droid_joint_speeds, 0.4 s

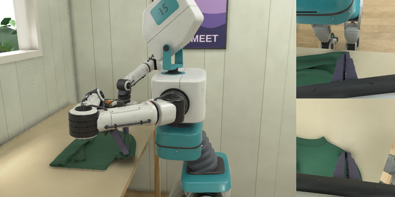R joints 117 57 -125 128 -86 72 -25, 356 -239 815, 0 0 -100, -100 -1 0, 6. L joints 93 45 -92 123 118 -88 -90, 255 125 870, -42 -12 -90, -21 98 -3, 4. Torso joints 269. Base. Camera -56 1191 1379, 19 -95 -25, -98 -19 -2

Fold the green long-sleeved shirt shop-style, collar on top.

[0.01, 0.00, 0.01, 0.00, 0.02, 0.01, 0.00, 0.94, 0.23, -0.07, 0.08, -0.09, 0.45, 0.01, 0.43, 0.99, -0.007, 0.000, 0.000, 0.000]
